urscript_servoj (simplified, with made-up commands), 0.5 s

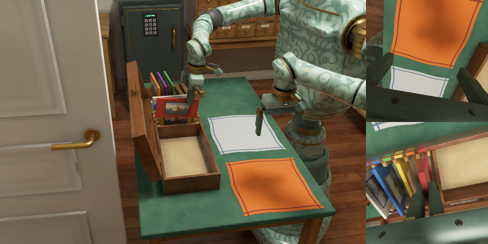R joints 82 14 -85 79 104 -107 110, 533 -49 978, 13 -3 -99, 19 98 0, 8. L joints 78 65 -77 127 121 -112 -3, 368 274 1018, -1 -1 -100, 98 -18 -1, 110. Torso joints 377. Base. Camera 965 1039 1657, -29 -78 -55, -94 35 0
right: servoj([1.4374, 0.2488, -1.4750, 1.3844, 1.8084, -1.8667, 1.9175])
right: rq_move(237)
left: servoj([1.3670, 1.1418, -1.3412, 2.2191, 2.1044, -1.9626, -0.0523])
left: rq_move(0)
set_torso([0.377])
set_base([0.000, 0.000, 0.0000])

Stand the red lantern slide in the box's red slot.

right: servoj([1.4036, 0.2466, -1.4800, 1.3878, 1.7696, -1.8341, 1.9030])
right: rq_move(255)
